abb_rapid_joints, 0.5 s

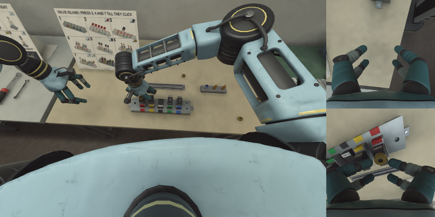R joints 96 -1 -108 92 -92 77 -148, 401 68 93, 13 -8 -99, 50 87 0, 26, tips 19 -21 109, 19 21 109, -19 22 109, -19 -21 109. L joints 100 87 -100 119 101 -83 31, 388 322 165, 0 -22 -98, -100 2 0, 58, tips 19 37 131, 19 -37 131, -19 -36 131, -19 37 131. Torso joints 714. Base. Camera 112 -3 570, 39 -4 -92, -9 -100 0
T_ROB_R: MoveAbsJ [96.1,-0.6,-107.8,91.8,-92.1,76.8,-147.7], vmax, fine, tool0;
T_ROB_R: g_MoveTo 26.4;
T_ROB_R: Set_thumb [18.6,-21.2,108.6];
T_ROB_R: Set_index [18.6,21.4,108.8];
T_ROB_R: Set_middle [-18.6,21.5,108.9];
T_ROB_R: Set_ring [-18.6,-21.2,108.8];
T_ROB_L: MoveAbsJ [100.1,86.6,-100.3,119.4,100.8,-82.8,30.8], vmax, fine, tool0;
T_ROB_L: g_MoveTo 57.7;
T_ROB_L: Set_thumb [18.6,37.1,131.2];
T_ROB_L: Set_index [18.6,-36.8,131.3];
T_ROB_L: Set_middle [-18.6,-36.3,130.8];
T_ROB_L: Set_ring [-18.6,36.8,131.0];
Set_torso [713.7];
Set_base [0.0,0.0,0.0];

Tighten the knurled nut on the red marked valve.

T_ROB_R: g_MoveTo 10.6;
T_ROB_R: Set_thumb [18.6,-13.1,108.5];
T_ROB_R: Set_index [18.6,14.8,108.9];
T_ROB_R: Set_middle [-18.6,11.7,108.9];
T_ROB_R: Set_ring [-18.6,-11.7,108.8];
T_ROB_L: g_MoveTo 58.1;
T_ROB_L: Set_thumb [18.6,36.7,131.1];
T_ROB_L: Set_index [18.6,-36.6,131.3];
T_ROB_L: Set_middle [-18.6,-36.2,130.7];
T_ROB_L: Set_ring [-18.6,37.1,131.1];
Set_base [0.2,0.0,0.0];
